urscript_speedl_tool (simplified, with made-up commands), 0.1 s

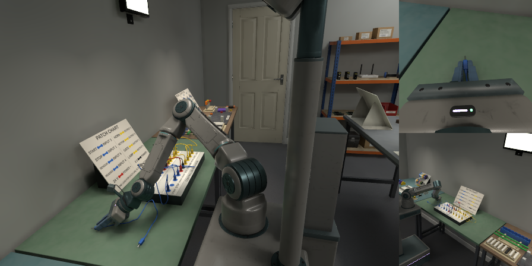R -416 624 766, -80 59 -13, -16 0 99, 11. Base. Camera 639, -1 32 95, 100 5 0

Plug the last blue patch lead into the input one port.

speedl(in_tool([0.041, 0.001, -0.029, 0.00, 0.00, 0.00]), a=5)
rq_move(255)
set_base([0.000, 0.000, 0.00])
